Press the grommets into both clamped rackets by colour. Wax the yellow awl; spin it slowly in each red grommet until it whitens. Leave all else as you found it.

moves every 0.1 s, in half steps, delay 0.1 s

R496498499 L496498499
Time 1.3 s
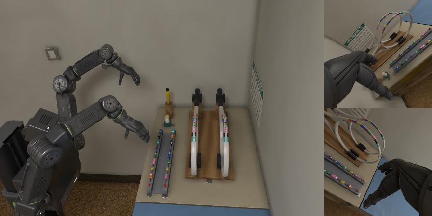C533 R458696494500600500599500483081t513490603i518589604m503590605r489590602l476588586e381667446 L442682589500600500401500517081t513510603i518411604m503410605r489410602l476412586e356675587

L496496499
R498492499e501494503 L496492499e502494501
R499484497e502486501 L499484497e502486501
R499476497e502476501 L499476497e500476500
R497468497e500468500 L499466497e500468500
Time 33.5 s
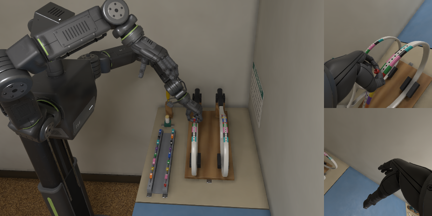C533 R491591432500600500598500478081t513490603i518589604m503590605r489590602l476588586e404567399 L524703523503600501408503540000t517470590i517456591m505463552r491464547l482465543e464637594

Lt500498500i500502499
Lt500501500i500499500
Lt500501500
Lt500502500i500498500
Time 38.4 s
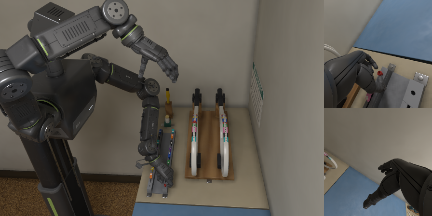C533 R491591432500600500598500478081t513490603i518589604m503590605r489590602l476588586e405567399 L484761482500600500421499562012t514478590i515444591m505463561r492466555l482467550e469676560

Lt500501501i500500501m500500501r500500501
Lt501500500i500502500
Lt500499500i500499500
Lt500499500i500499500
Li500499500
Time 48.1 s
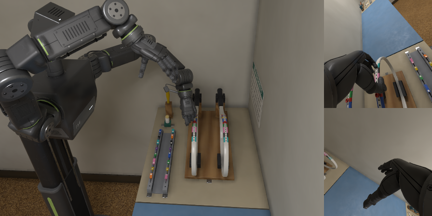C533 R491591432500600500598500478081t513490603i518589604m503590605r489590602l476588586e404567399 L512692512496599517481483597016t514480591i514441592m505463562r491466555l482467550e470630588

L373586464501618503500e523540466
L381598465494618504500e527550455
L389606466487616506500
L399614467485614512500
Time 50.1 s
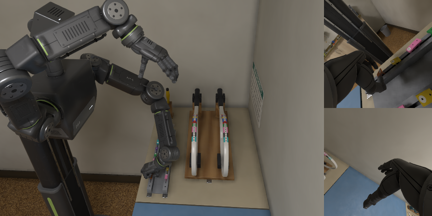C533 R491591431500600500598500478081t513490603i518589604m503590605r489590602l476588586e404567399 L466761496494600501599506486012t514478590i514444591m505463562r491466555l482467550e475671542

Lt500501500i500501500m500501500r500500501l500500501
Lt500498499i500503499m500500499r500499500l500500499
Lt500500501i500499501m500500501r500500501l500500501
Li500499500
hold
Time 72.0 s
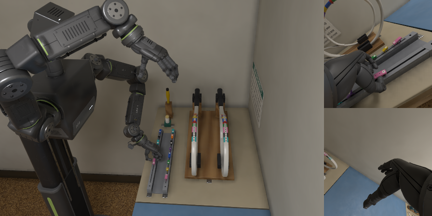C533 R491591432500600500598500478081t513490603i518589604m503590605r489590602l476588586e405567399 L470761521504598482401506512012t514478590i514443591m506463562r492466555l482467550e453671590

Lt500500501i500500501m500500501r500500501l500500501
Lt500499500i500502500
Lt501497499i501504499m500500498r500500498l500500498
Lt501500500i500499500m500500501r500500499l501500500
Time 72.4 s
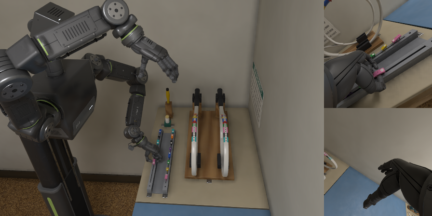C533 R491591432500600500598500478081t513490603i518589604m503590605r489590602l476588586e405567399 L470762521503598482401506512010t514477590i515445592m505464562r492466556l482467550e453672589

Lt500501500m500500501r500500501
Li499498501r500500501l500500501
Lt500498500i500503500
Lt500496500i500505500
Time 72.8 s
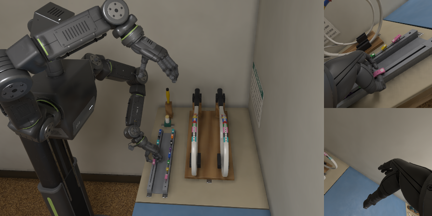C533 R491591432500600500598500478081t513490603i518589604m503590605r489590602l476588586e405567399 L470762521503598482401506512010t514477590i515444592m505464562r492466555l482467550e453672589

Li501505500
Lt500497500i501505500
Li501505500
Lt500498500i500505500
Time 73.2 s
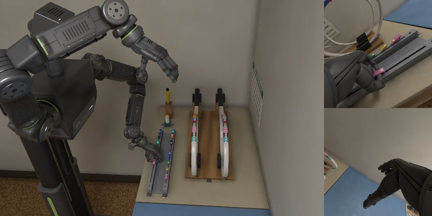C533 R491591432500600500598500478081t513490603i518589604m503590605r489590602l476588586e405567399 L470762521503598482401506512004t515473590i515450592m505464562r492466555l482468550e453672589

Lt500500499i500501498
Lt500497498i500503497m500500498r500500498l500500498
Lt501496498i501504497m500500497l501500498
L498494499t501495498i501505498r500500497l501500498
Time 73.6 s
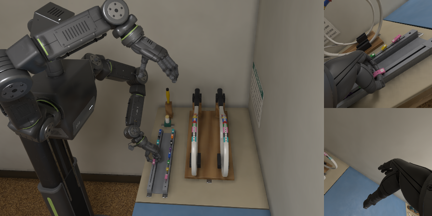C533 R491591432500600500598500478081t513490603i518589604m503590605r489590602l476588586e405567399 L470762521503598482401506512003t514473590i515452591m505464562r492466555l482467550e453672589

L498488499m500500497l501499498
L500480500r500500498
L500474500t501495498m500500497r500500498l500500498
L500456500r500500498l500500498
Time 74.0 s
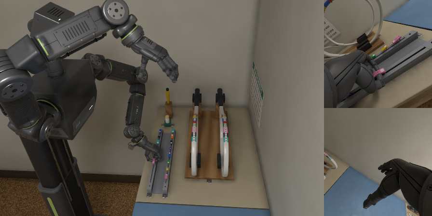C533 R491591432500600500598500478081t513490603i518589604m503590605r489590602l476588586e405567399 L470761521503598482401506512002t515473590i516452591m505463559r492466552l483467547e453671589

L504436499501502503500e509462522
L514406497501502509500t500495498m500500498r500500498l500500498e514438531
L525380494502504518500e519416537
L537362492504504525500e519404535
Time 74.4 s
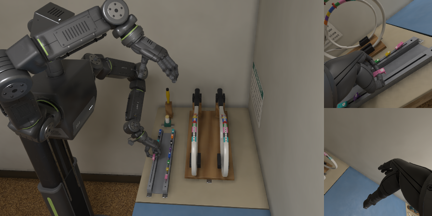C533 R491591432500600500598500478081t513490603i518589604m503590605r489590602l476588586e405567399 L471752521502598482401504513002t515473590i516452591m505463556r492466550l482467545e454666593

L547354489504506531500m500499498r500499499l500499499e519398530
L554354488504506531500e520400522
L559354483502506529500
L566356484501504520500
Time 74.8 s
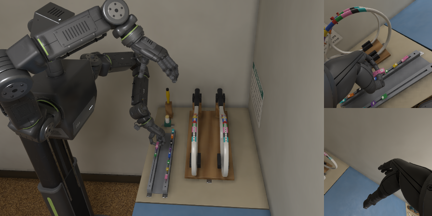C533 R491591432500600500598500478081t513490603i518589604m503590605r489590602l476588586e405567399 L478731520488598485402490515002t514473590i516452591m505463553r492466548l482466544e457651598

L571358481r499499499l500499499
L579364482499500497500
L587374479498498487500
L598388476496496475500e523460485
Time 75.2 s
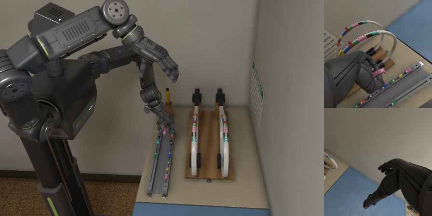C533 R491591432500600500598500478081t513490603i518589604m503590605r489590602l476588586e405567399 L489709518480597485403482516002t514472590i516452591m505462553r491465547l482465543e459639599

L611404477496496469500e528470476
L622436475496494469500e534482470
L624470475498496471500e540494461
L606508479497496480500
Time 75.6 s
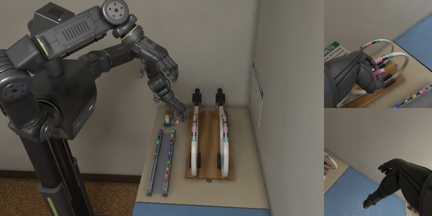C533 R491591432500600500598500478081t513490603i518589604m503590605r489590602l476588586e405567399 L506693514494598483401496514002t514472590i516452591m505462553r491465547l482465543e463634596

L578532486498498487500
L543536492
L518526498
hold
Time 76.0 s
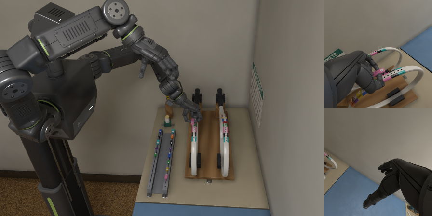C533 R491591432500600500598500478081t513490603i518589604m503590605r489590602l476588586e404567399 L521695511502598482401504513002t514472590i516452591m505462553r491465547l482465543e468635590

L498504499
hold
hold
L498500499
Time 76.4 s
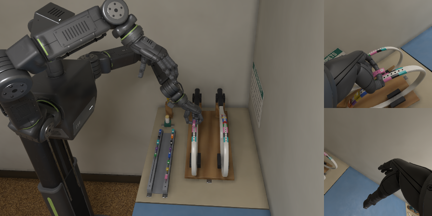C533 R490590432500600500598500478081t513490603i518589604m503590605r489590602l476588586e404567399 L522697511503598482401505513002t514472590i516452591m505462553r491465547l482465543e468636590

hold
hold
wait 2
L497498501
hold
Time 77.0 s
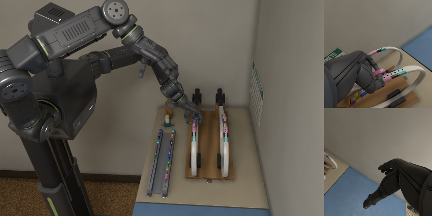C533 R491591432500600500598500478081t513490603i518589604m503590605r489590602l476588586e404567399 L522697511503598482401505513002t514472590i516452591m505462553r491465547l482465543e468636590

hold
L496500499499498502500t501494498i501505498r500499500
L496504499499494508500
L496508499498494510500i501506498
L496512499
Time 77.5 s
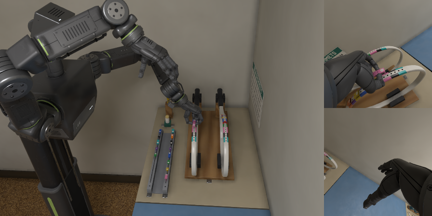C533 R491591432500600500598500478081t513490603i518589604m503590605r489590602l476588586e404567399 L522698511501598482401503511002t515472590i516452591m505462553r491464547l482465543e468636590

L498512499
L498514499
L497510501
hold
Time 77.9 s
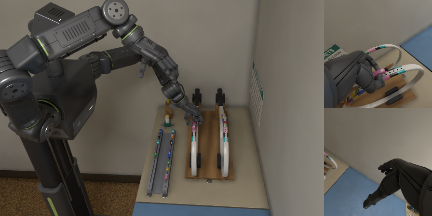C533 R491591432500600500598500478081t513490603i518589604m503590605r489590602l476588586e404567399 L522700511499598482401501510002t515472590i516452592m505462553r491464547l482465543e469637589

hold
hold
L498500499
L498504499
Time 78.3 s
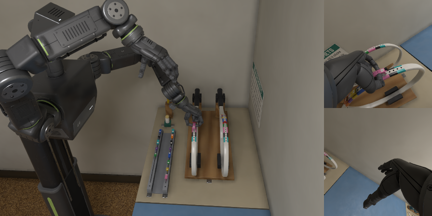C533 R491591432500600500598500478081t513490603i518589604m503590605r489590602l476588586e404567399 L522700511499598482401501510002t515472590i516452592m505462553r491464547l482465543e469638589

L498506499
L496510499
L496510499500498500500
L496510499
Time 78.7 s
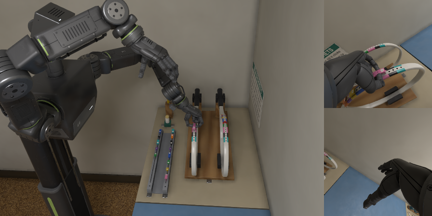C533 R491591432500600500598500478081t513490603i518589604m503590605r489590602l476588586e404567399 L522702511499598482401501510002t515472590i516452592m505462553r491464547l482465543e469638589

L496510499
L496510499
L498510499
hold
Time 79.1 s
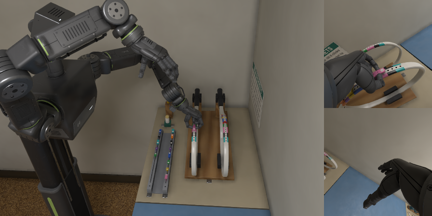C533 R491591432500600500598500478081t513490603i518589604m503590605r489590602l476588586e404567399 L522703511499598482400501509002t515472590i516452592m505462553r491464547l482465543e469639588

L497504501
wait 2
Lt501496499i500505498
Lt500498499i500502499
Lt500501500i500499500
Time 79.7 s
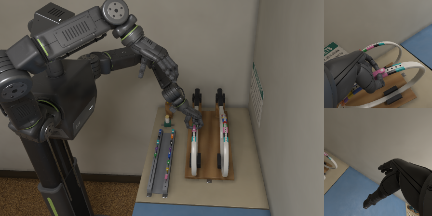C533 R491591432500600500598500478081t513490603i518589604m503590605r489590602l476588586e404567399 L522704511499598482400501509002t515472590i516452592m505462553r491464547l482465543e469639588

Lt500501500
Lt500502500i500498500
L498500499t500502500i500497500
Lt499506500i499492500m500500501r500501501l500500501
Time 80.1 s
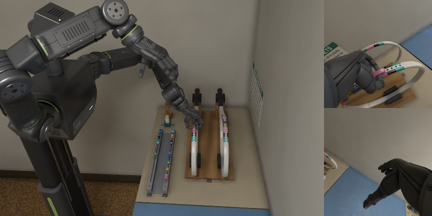C533 R490591432500600500598500478081t513490603i518589604m503590605r489590602l476588586e404567399 L522704511499598482400501509004t515474590i516451591m505462553r491464547l482465543e469639588

Lt499510501i499488500m500501505r500500503
Lt499507500i498490500m500500505r500502505l500501503
Lt500501500i499497500m500500505r500501503l501502505
Lm500500505r500502503
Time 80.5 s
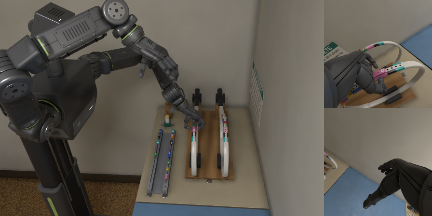C533 R491591432500600500598500478081t513490603i518589604m503590605r489590602l476588586e405567399 L522704511499598482400501509019t514483590i514440591m505463557r491465550l481465544e469639588

L498494499r500501503l500500502
L498492499l500500501
L498482499r500500502l500500501
L494472500500502500500l501501502
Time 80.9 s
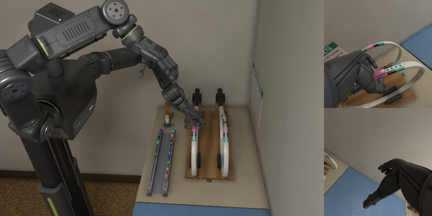C533 R491591432500600500598500478081t513490603i518589604m503590605r489590602l476588586e404567399 L522704511499598482400501509017t514481590i514440591m505463562r491467554l482467548e469639588

L482454504502508501500l500500501
L464440510501520503500l500500501
L437442520503550510500e461456548
L412456530505578515500e450458556
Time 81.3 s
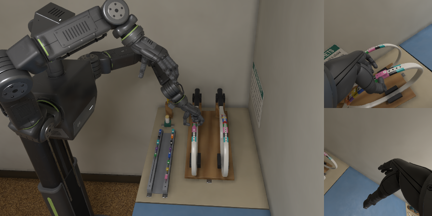C533 R491591432500600500598500478081t513490603i518589604m503590605r489590602l476588586e404567399 L520698512498598482401500513016t514481590i514440591m505463562r491467555l482467550e468637590

L402482534510600519500
L400508536513610517500
L409532533515616516500
L417550529517618513500
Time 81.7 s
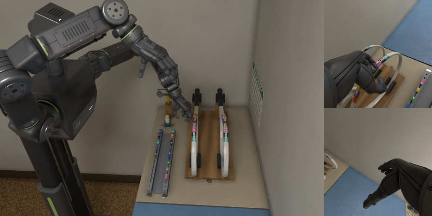C533 R490590432500600500598500478081t513490603i518589604m503590605r489590602l476588586e404567399 L506694517483598492417490555016t514481590i514440591m505463562r491466555l482467550e460631599

L424562527519618507500
L427568524516618502500
L432572524511616498500
L434574523506616496500e520520482
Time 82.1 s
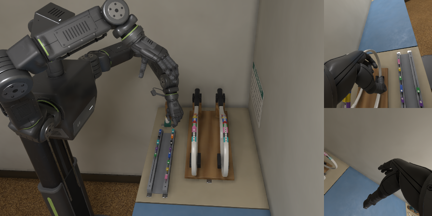C533 R491591432500600500598500478081t513490603i518589604m503590605r489590602l476588586e405567399 L494703522481597514466480592016t514481590i514440591m505463562r491466555l482467550e459633599

L440578523500614494500
L444580524494614493500
L447584523487614495500
L451586523483612500500
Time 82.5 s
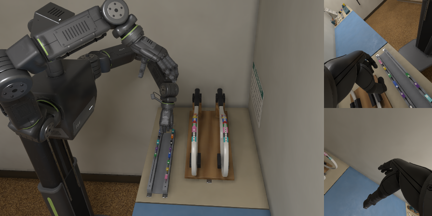C533 R491591432500600500598500478081t513490603i518589604m503590605r489590602l476588586e405567399 L485715526496597524525478594016t514481590i514440591m505463562r491466555l482467550e462637596

L453588523479612505500
L456590522477612511500e528548459
L461594520477612515500e535552445
L463600519480610518500e541558430
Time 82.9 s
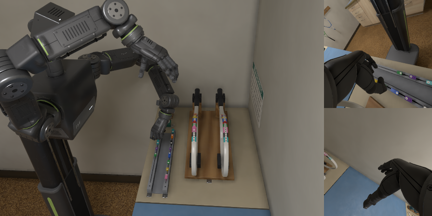C533 R491591432500600500598500478081t513490603i518589604m503590605r489590602l476588586e405567399 L478729530506599513575487565016t514481590i514440591m505463562r491466555l482467550e465644592

L467608515484608520500e542568415
L469612514488604521500
L478602509492584516500
L483586506497560509500
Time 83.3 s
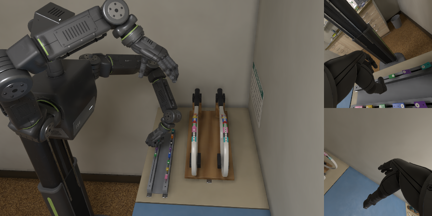C533 R491591432500600500598500478081t513490603i518589604m503590605r489590602l476588586e405567399 L473746533499600501599501513016t514481590i514440591m505463562r491466555l482467550e471654581

L490562503
L493544502500516500500
L497530501
L498524499t500497500i500503500
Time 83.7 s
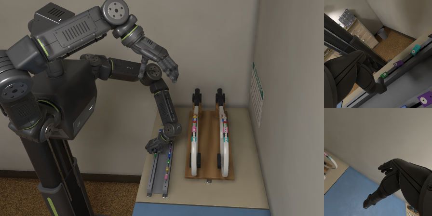C533 R491591432500600500598500478081t513490603i518589604m503590605r489590602l476588586e404567399 L471757533494600501599506488016t514481590i514440591m505463562r491466555l482467550e472662572

L500520500t500498500i500502500
L498518499t500496499i500504499m500500499r500500499l501500499
L498514499t500499500i500500501m500500501r500500501l501500500
L498510499t500499500i500502500m500501500r500499500
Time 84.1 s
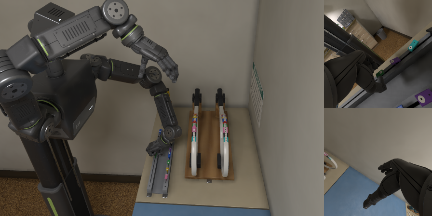C533 R491591432500600500598500478081t513490603i518589604m503590605r489590602l476588586e404567399 L471761533494600501599506486013t514479590i514443591m505463562r491466555l482467550e472665570

Li500501501m500500501r500500501
Li500502499
Li500500499
Li500499500
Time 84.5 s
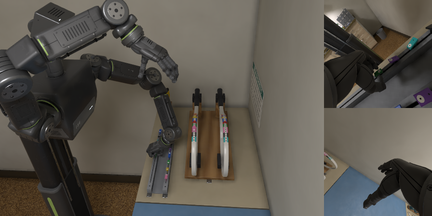C533 R491591432500600500598500478081t513490603i518589604m503590605r489590602l476588586e404567399 L471763533495600501599505486011t514477590i514444591m505463563r492467556l482467550e472666569

Li500499500
hold
Lt500498500i500502500
Lt500496500i500504500
Li500504500
Lt500497500i500505500
Li500505500
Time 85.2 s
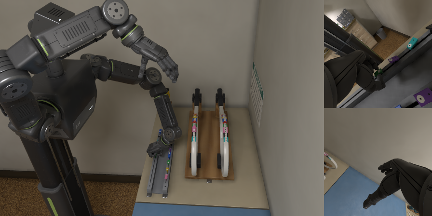C533 R491591432500600500598500478081t513490603i518589604m503590605r489590602l476588586e404567399 L471763533495600501599505486007t514474590i515447591m505463563r492467556l482467550e472666569

Lt500498500i500505500
Lt500498500i500505500
Lt500500499i500501499m500500499r500500499
Lt501497498i501503497m500500497r500500498l500500498
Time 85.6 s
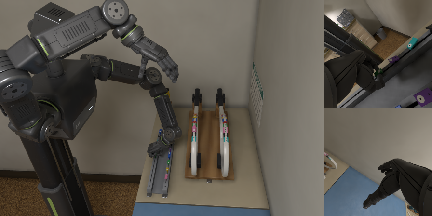C533 R491591432500600500598500478081t513490603i518589604m503590605r489590602l476588586e404567399 L471763533495600501599505486003t514473591i515452592m505463563r492467556l482467550e472666569

Lt501496498i501504497r500500497
Lt501494498i501505498m500500497
L498494499m500500497r500500498l501500498
L498488499r500500498
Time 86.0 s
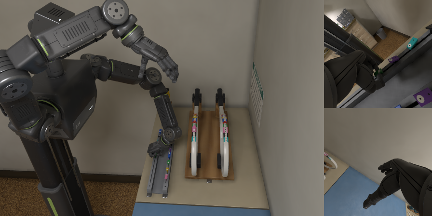C533 R491591432500600500598500478081t513490603i518589604m503590605r489590602l476588586e404567399 L471763533495600501599505486002t515473590i516452591m505463559r492467553l482467548e472666569

L498480499m500500497r500500498l501500498
L498474499500498500500i501505498r500500498l500500498
L500456500500490500500e505470521
L503438499501476498500m500500498r500500498l500500498e501458537
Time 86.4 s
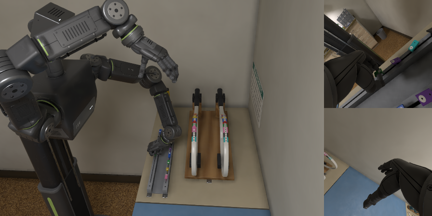C533 R491591432500600500598500478081t513490603i518589604m503590605r489590602l476588586e404567399 L471760533495600501599505486002t515472590i516452591m505463556r492467551l483467546e472664570

L510414497501450492500e491440565
L515396495500424487500e474432588
L522388493502404482500m500499498r500499499l500499499e462426597
L525386490506394479500
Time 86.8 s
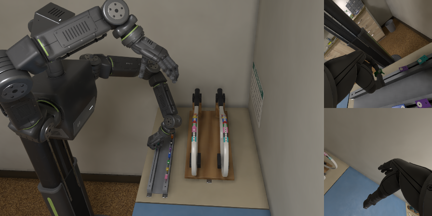C533 R491591432500600500598500478081t513490603i518589604m503590605r489590602l476588586e404567399 L473747533500600500599500514002t515472590i516452591m506463554r492467549l482467544e471656579

L530390488510390478500
L533396485511388481500
L536400483512388485500r500499499l500499499
L538404482512386490500
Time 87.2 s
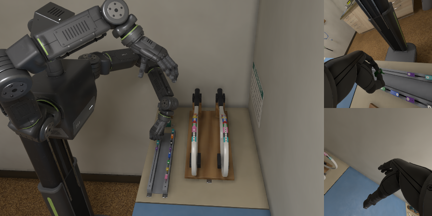C533 R490591432500600500598500478081t513490603i518589604m503590605r489590602l476588586e404567399 L477732531509599507579489560002t515472590i516452591m506462552r492466548l482466543e463645593

L543408482511386493500e471456534
L547410483508386496500e475458527
L549412482503386499500r499499499
L551414483498384499500
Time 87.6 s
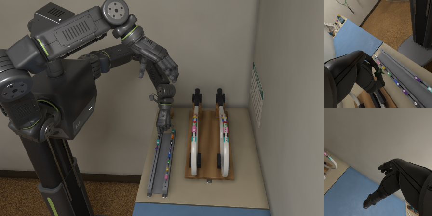C533 R491591432500600500598500478081t513490603i518589604m503590605r489590602l476588586e405567399 L485716529504598520522480595002t515472590i516452591m506462552r492465547l482465543e458638600

L556416482492384499500
L560418482487386495500
L564422481484386492500
L571426481481386489500
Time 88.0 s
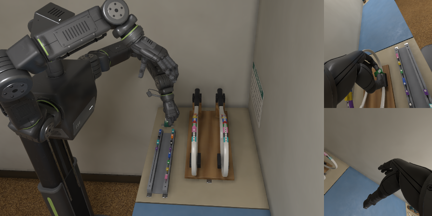C533 R491591432500600500598500478081t513490603i518589604m503590605r489590602l476588586e405567399 L494703526494599516462483591002t515472590i516452591m506462552r491464547l482465542e455634603

L578432478480388484500
L588442475482388480500e538492471
L600462471485390477500
L607484471489394477500
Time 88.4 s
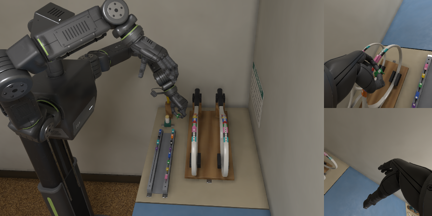C533 R491591432500600500598500478081t513490603i518589604m503590605r489590602l476588586e405567399 L505694523495600504421493560002t515472590i516452591m506462552r491464547l482465542e456633602

L593510474492420480500
L569530481497450486500
L540532489
L517524495
